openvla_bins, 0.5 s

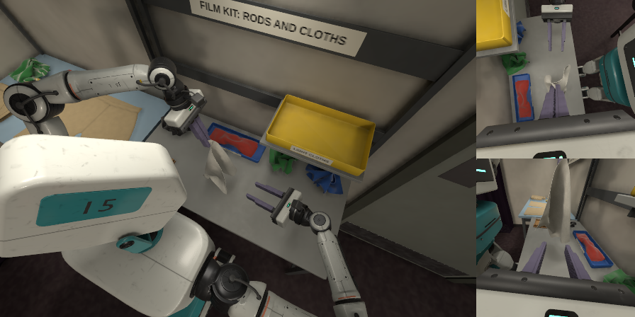R 61 124 817, -75 -30 59, 60 -70 40, 48. L -103 -54 714, 30 59 75, -44 78 -44, 2. Base. Camera 973, -1 -49 -87

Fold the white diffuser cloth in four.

144 149 142 141 114 133 101 127 114 104 137 110 138 7 128 128 128
